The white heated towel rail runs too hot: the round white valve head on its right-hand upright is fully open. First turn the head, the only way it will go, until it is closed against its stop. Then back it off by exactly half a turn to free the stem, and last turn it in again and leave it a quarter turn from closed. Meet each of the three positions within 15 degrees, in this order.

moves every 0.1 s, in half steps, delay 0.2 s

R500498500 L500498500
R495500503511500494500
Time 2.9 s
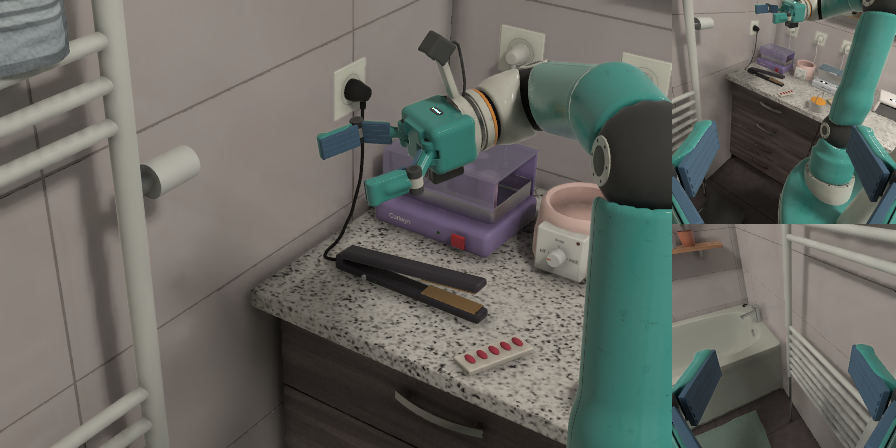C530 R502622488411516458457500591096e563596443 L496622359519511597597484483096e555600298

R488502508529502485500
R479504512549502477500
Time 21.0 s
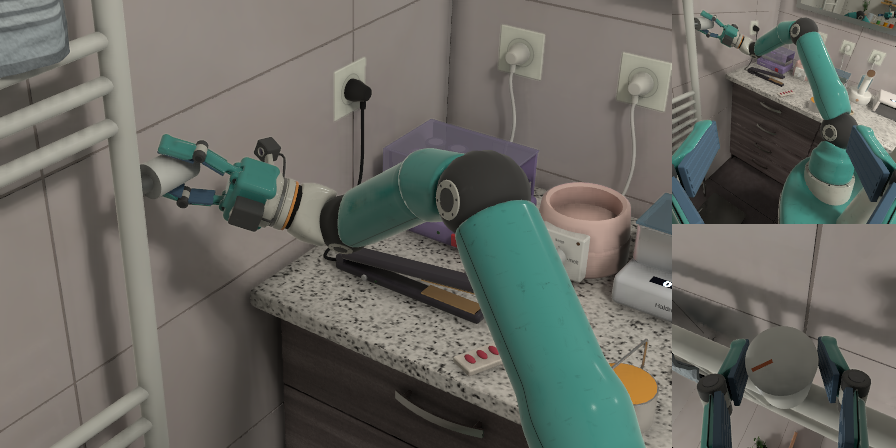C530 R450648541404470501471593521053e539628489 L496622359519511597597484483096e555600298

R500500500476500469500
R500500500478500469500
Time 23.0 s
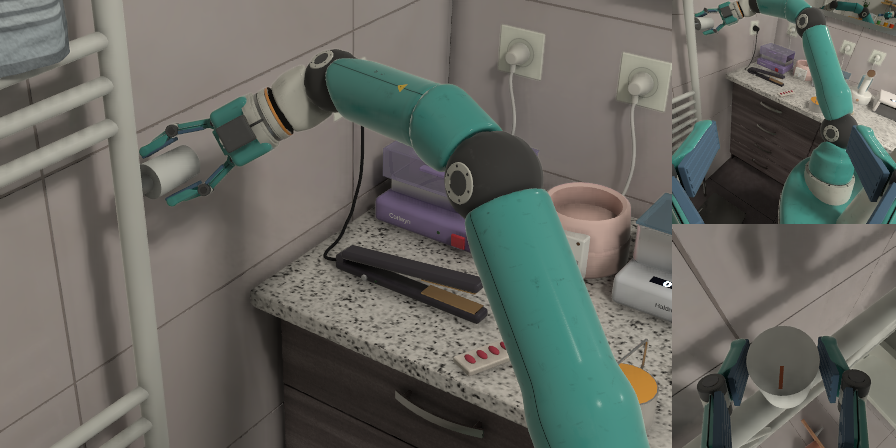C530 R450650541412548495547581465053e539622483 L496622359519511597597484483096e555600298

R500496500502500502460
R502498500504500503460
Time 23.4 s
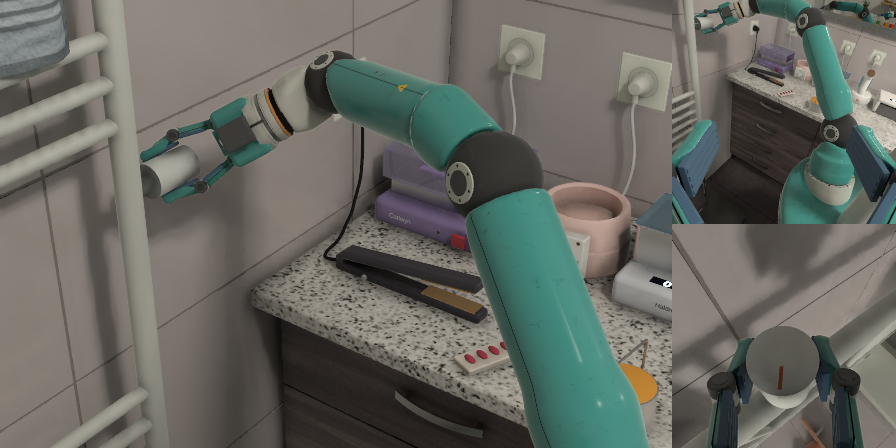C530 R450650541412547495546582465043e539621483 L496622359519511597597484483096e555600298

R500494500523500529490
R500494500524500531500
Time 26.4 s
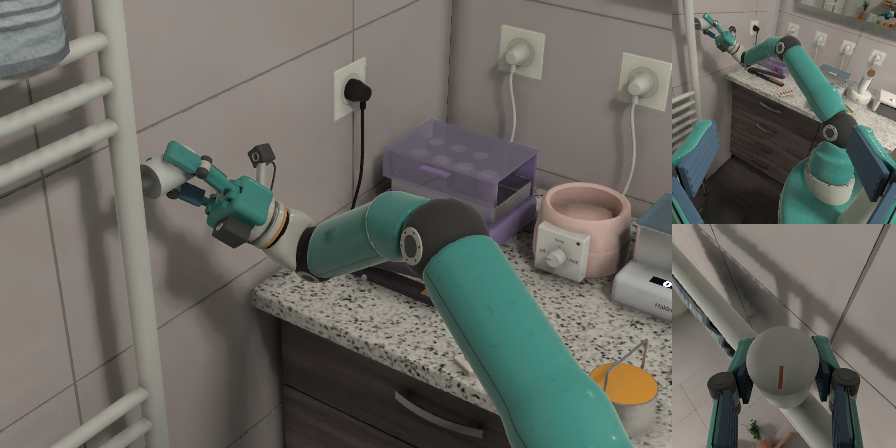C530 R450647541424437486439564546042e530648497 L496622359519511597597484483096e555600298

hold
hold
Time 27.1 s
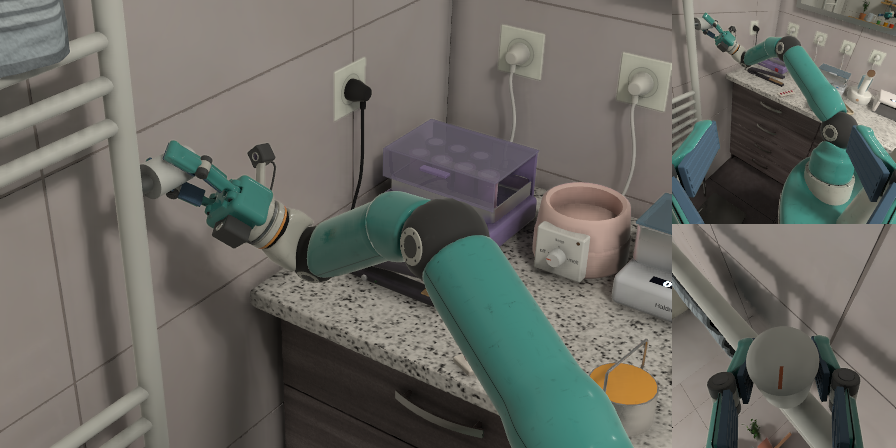C530 R450647541423438487440565546042e530647497 L496622359519511597597484483096e555600298

R498502500479500471500
R498502500478500469500
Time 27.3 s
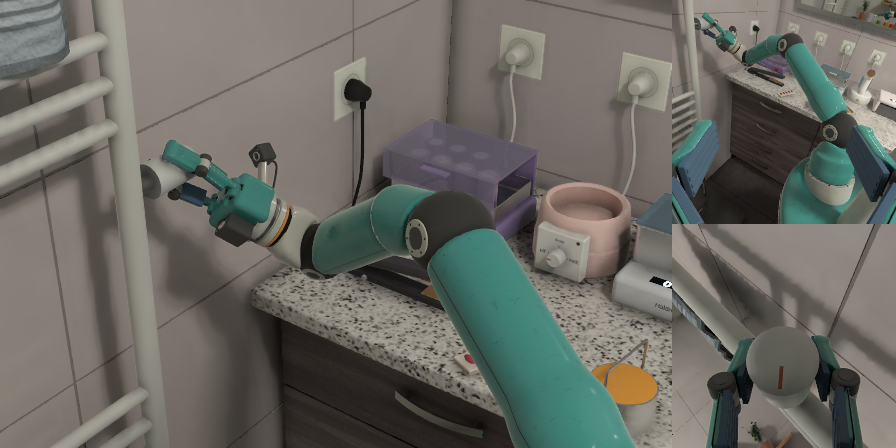C530 R450647541418444491445573541042e532642495 L496622359519511597597484483096e555600298

R498502500478500469500
R498502500478500469500
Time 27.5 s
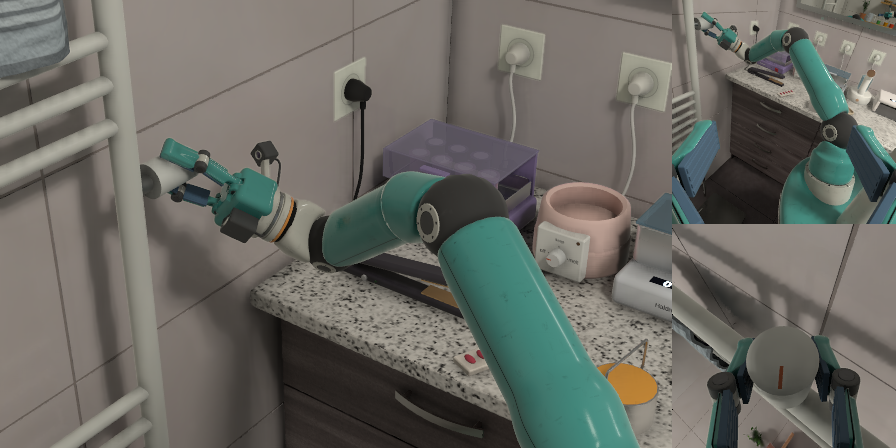C530 R450647541412453495454582535042e535636493 L496622359519511597597484483096e555600298

R498502500478500469500
R498502500478500469500
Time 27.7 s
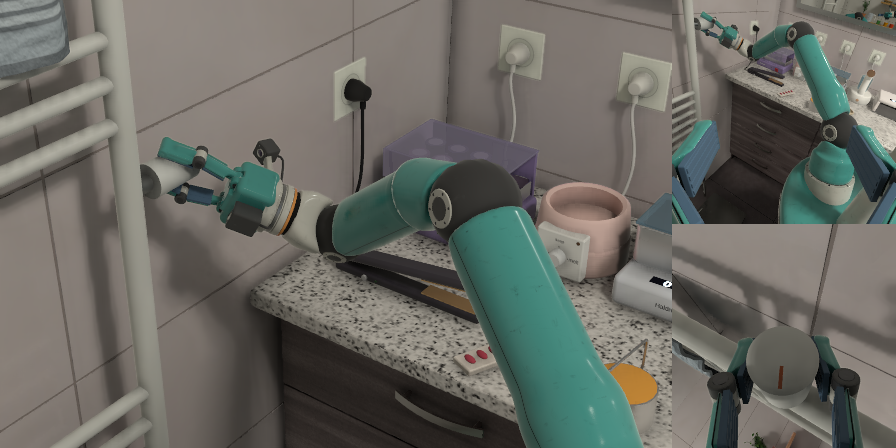C530 R450647541407463499464589527042e537631491 L496622359519511597597484483096e555600298

R498502500478500469500
R498502500478500469500
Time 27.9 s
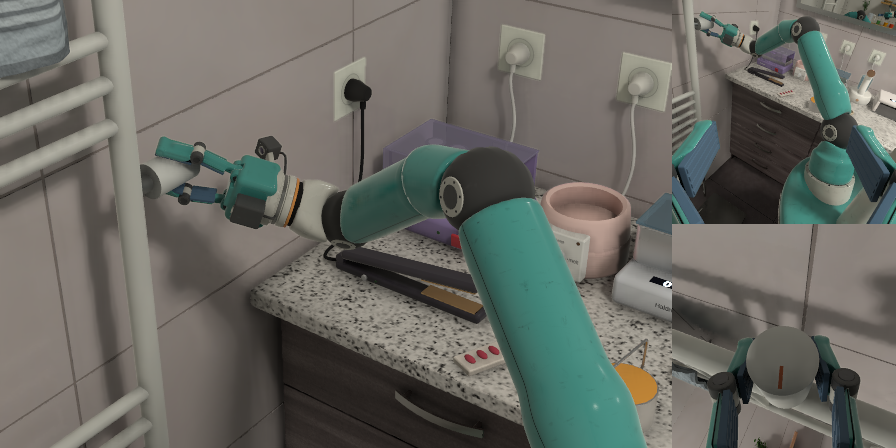C530 R450648541404473502474595519042e539627488 L496622359519511597597484483096e555600298

R498502500478500469500
R498502500478500469500
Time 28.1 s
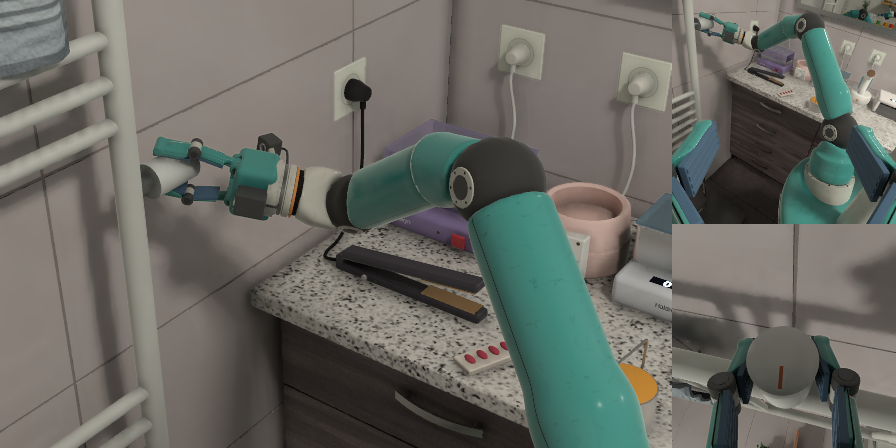C530 R450648542401485503485598511042e541623486 L496622359519511597597484483096e555600298

R500502500478500469500
R498502498478500469500
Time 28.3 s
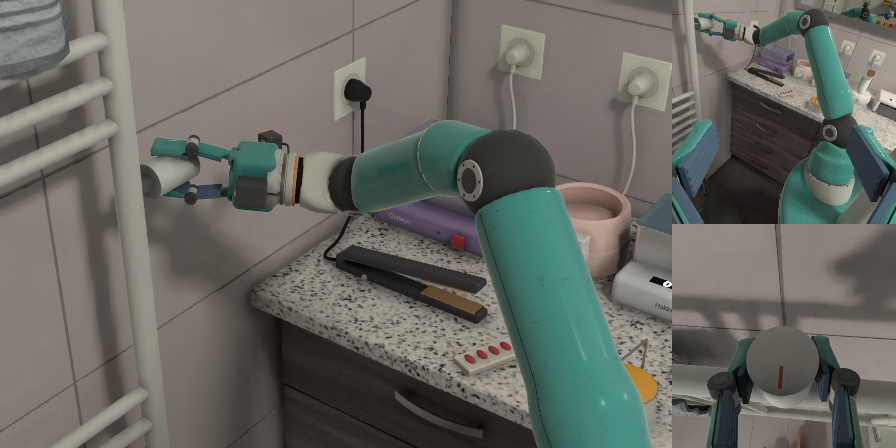C530 R450648542400497504497600502042e542621484 L496622359519511597597484483096e555600298

R498502498478500469500
R498502498478500469500
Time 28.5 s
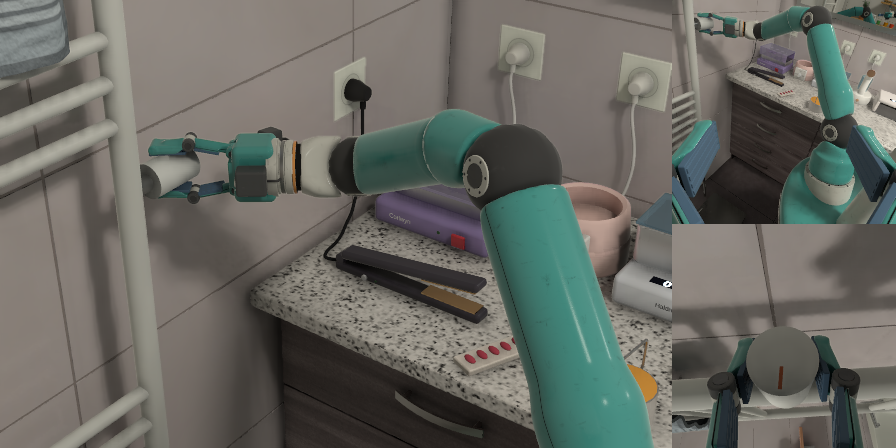C530 R450649542400508504508599493042e543619482 L496622359519511597597484483096e555600298

R498502498478500469500
R498502498478500469500
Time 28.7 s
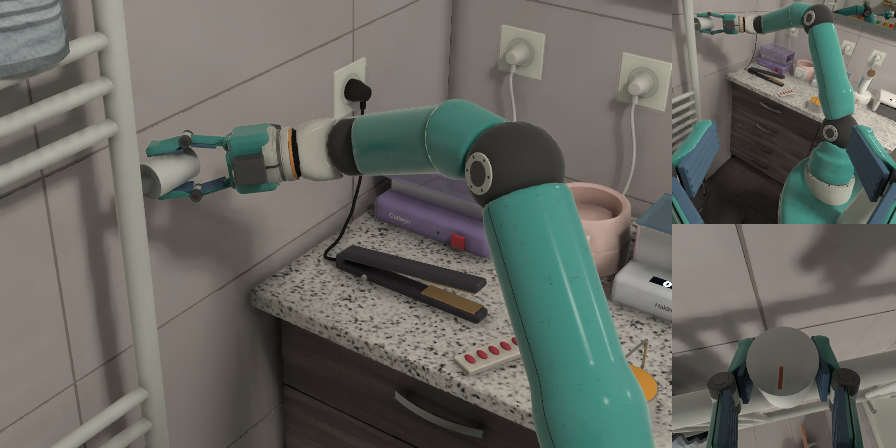C530 R450649542402520502520597485042e543618481 L496622359519511597597484483096e555600298

R498500498478500469500
R499500496477500471500
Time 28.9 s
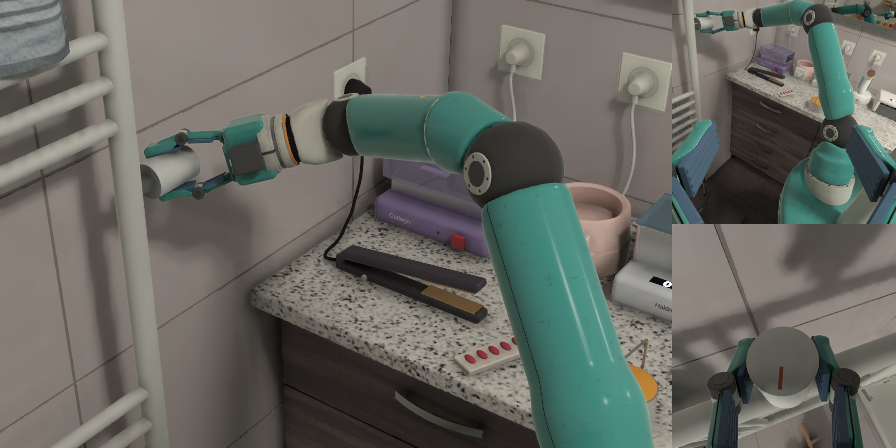C530 R450649542405531500531592477042e542619481 L496622359519511597597484483096e555600298

R499500496479500471500
R498500498482498476500
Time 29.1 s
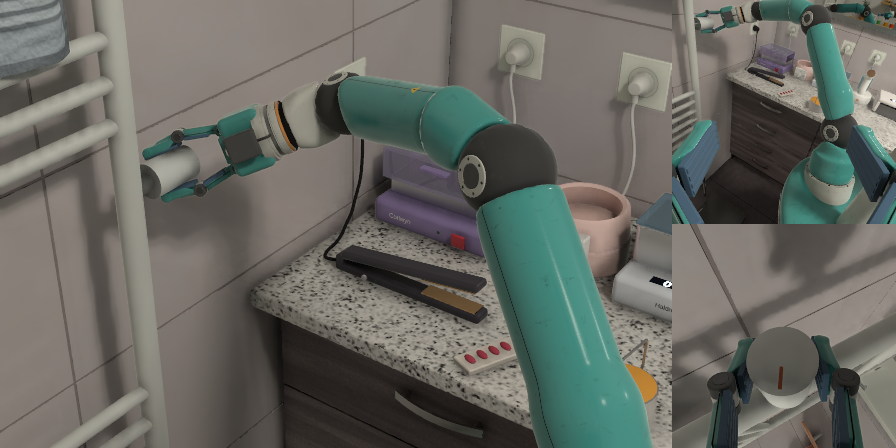C530 R450650541409542497541586469042e541620482 L496622359519511597597484483096e555600298

R498500498487498483500
hold
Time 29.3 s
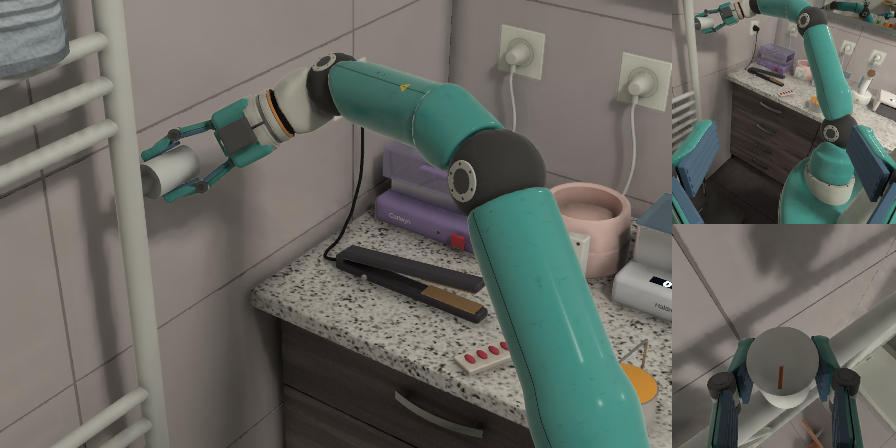C530 R450650541414550494548579463042e538623484 L496622359519511597597484483096e555600298

R498498498
hold
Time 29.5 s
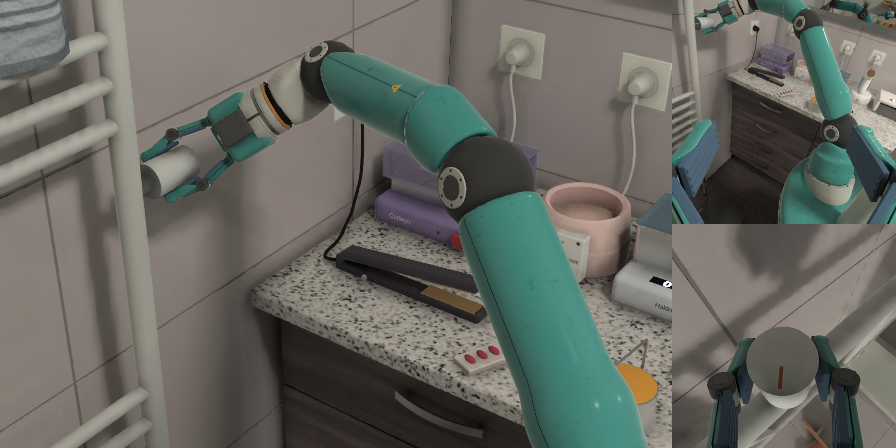C530 R450650541415553493551577461042e537624485 L496622359519511597597484483096e555600298

hold
R498498498500498500510
R498498498502500502500
R498498498503500505500
R498498498506498509500
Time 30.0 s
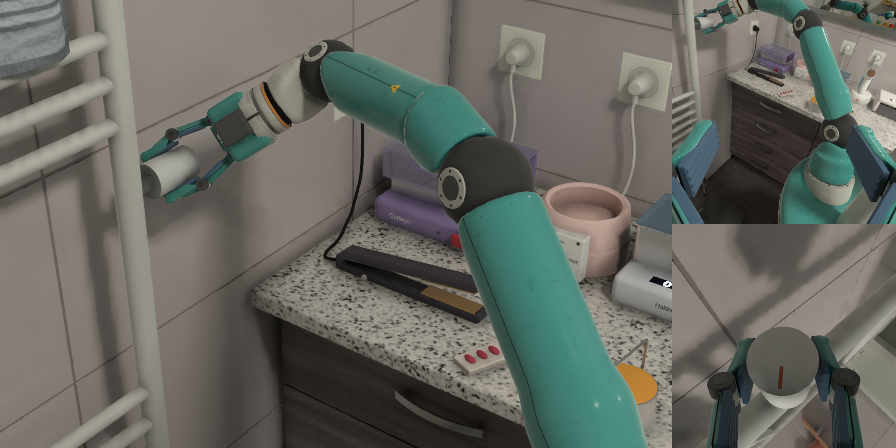C530 R450650541415552493551577461042e537623484 L496622359519511597597484483096e555600298

R500496500511498516500
R500494502516500522500
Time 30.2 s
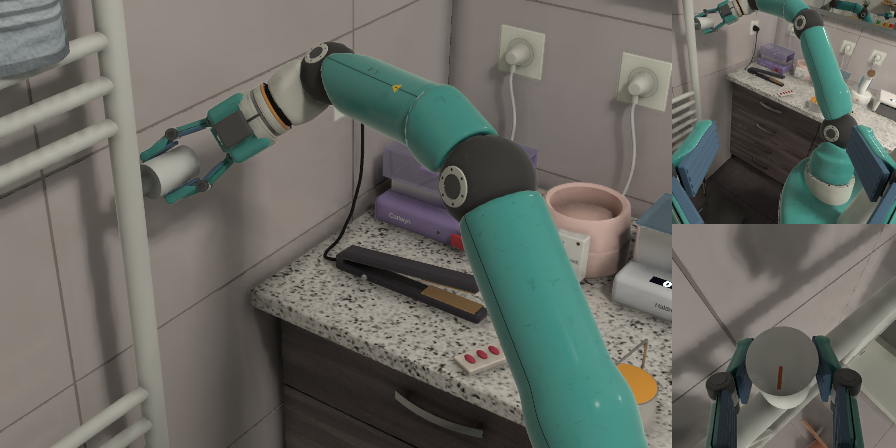C530 R450650541414551494549579462052e538623484 L496622359519511597597484483096e555600298

R500494502521500527500
R500494500522500531500
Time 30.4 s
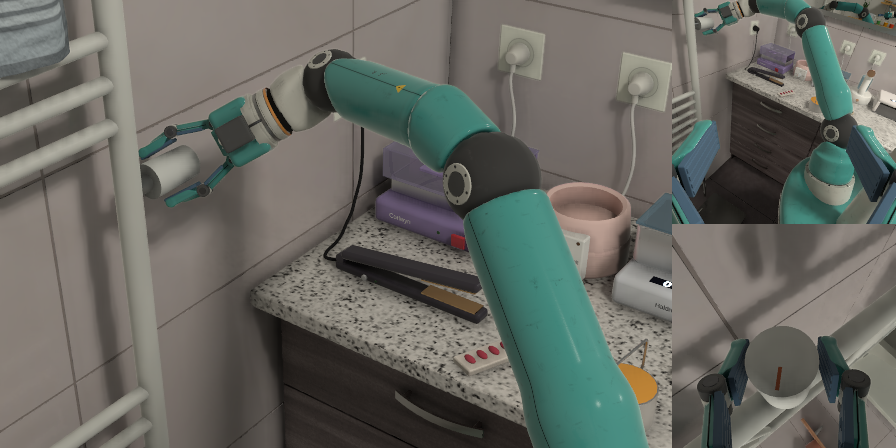C530 R449650541411545495544584467052e540621483 L496622359519511597597484483096e555600298

R502496500524500531500
R502496502524500531500
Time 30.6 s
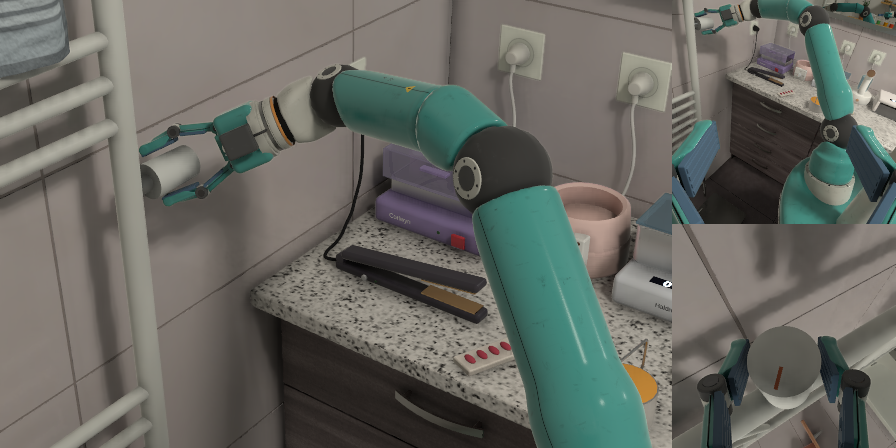C530 R449649541406535499535590474052e542619481 L496622359519511597597484483096e555600298

R500494502524500531500
R500494500524500531500
